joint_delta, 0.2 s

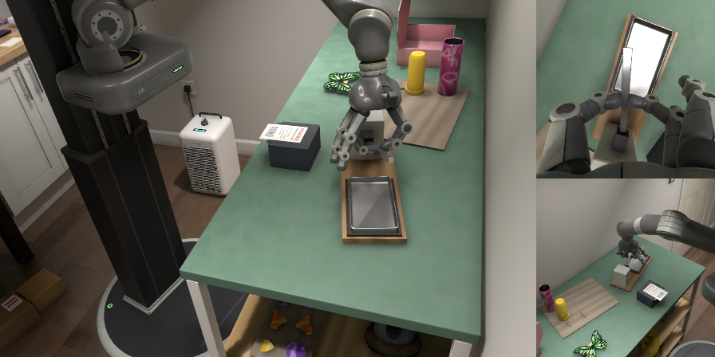R joints -60 62 -51 92 -127 -49 -31, 658 189 116, 21 -24 -95, -73 -69 2, 6, tips 0 -16 157, 30 95 176, 0 13 160, -30 95 176. Torso joints 888. Base. Camera 1007 -662 750, -50 62 -60, 82 56 -10

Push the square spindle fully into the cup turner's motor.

R498499498498499495504494t500509495m500487492r500501499 B500500500
